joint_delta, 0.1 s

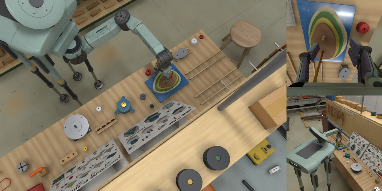R joints -55 110 81 85 75 100 83, 767 108 118, 3 6 -100, -91 42 0, 74. Torso joints 606. Base. Camera 880 -466 1412, -12 29 -95, 91 41 1

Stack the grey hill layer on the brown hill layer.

R448506485499501513542500 B500500500
